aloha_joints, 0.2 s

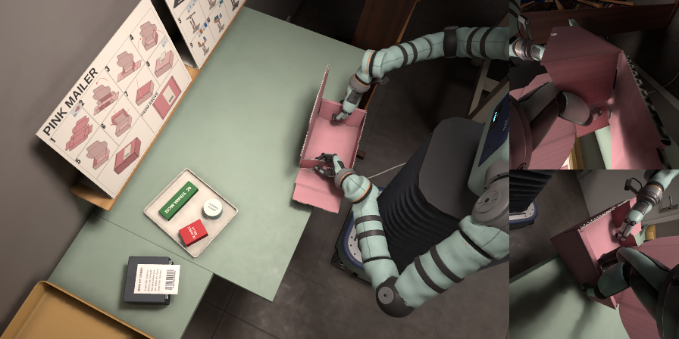R joints 36 33 -42 102 76 -81 -31, 453 -83 40, 40 -13 -91, -14 97 -20, 25, tips 13 25 104, 17 64 106, 3 62 105. L joints 21 48 -54 115 8 -39 0, 440 130 24, 76 12 -64, -19 98 -4, 0, tips 12 -38 101, 18 -47 105, 4 -47 104. Torso joints 300. Base. Camera 398 684 1178, 17 -36 -92, -90 -44 1
[0.371, 0.836, -0.936, 2.008, 0.140, -0.675, -0.005, 0.00, 0.012, -0.038, 0.101, 0.018, -0.047, 0.105, 0.004, -0.047, 0.104, 0.631, 0.583, -0.734, 1.785, 1.327, -1.417, -0.549, 0.31, 0.013, 0.025, 0.104, 0.017, 0.064, 0.106, 0.003, 0.062, 0.105, 0.300, 0.000, 0.000, 0.000]

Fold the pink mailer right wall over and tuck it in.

[0.361, 0.829, -0.933, 1.992, 0.112, -0.656, -0.011, 0.00, 0.014, -0.055, 0.092, 0.016, -0.030, 0.097, 0.004, -0.043, 0.102, 0.631, 0.585, -0.732, 1.782, 1.330, -1.418, -0.550, 0.33, 0.013, 0.020, 0.104, 0.018, 0.061, 0.105, 0.004, 0.063, 0.105, 0.299, 0.000, 0.000, 0.000]
